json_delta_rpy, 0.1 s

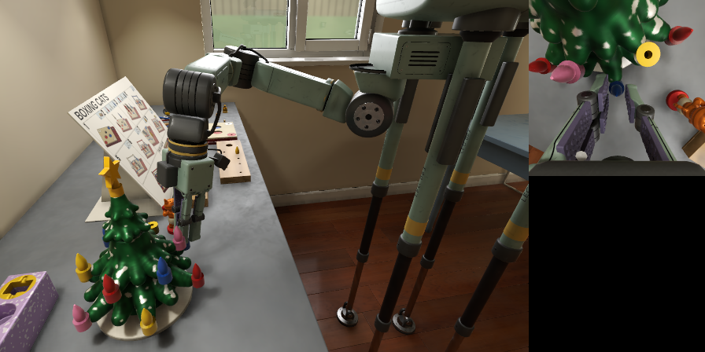R 615 331 83, 13 15 -98, 76 -65 0, 22. Base. Camera 432 728 422, 7 -87 -48, -100 -9 1

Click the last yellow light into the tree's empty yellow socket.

{"arm": {"position": {"x": -2.8, "y": -3.1, "z": 10.0}}}
